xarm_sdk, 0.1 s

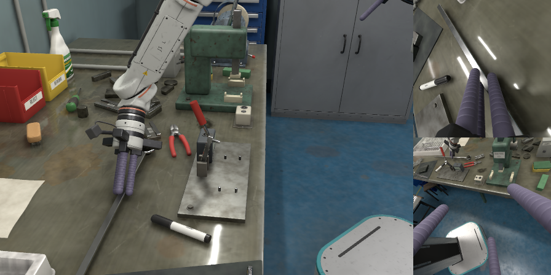R 414 -68 1051, 18 77 -61, 91 10 39, 116. L 357 803 747, -48 47 -74, 87 35 -34, 18. Camera -332 1085 1283, 70 -53 -49, -60 -80 0
right.set_servo_cartesian([413.8, -68.1, 1051.1, 147.4, -43.2, 120.1])
right.set_gripper_position(850)
left.set_servo_cartesian([357.2, 802.7, 747.1, -155.4, -35.5, 97.2])
left.set_gripper_position(130)

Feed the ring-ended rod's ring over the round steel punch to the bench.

right.set_servo_cartesian([413.4, -68.3, 1051.0, 147.3, -43.2, 120.2])
left.set_servo_cartesian([356.4, 802.8, 739.5, -155.6, -35.5, 97.2])
left.set_gripper_position(0)
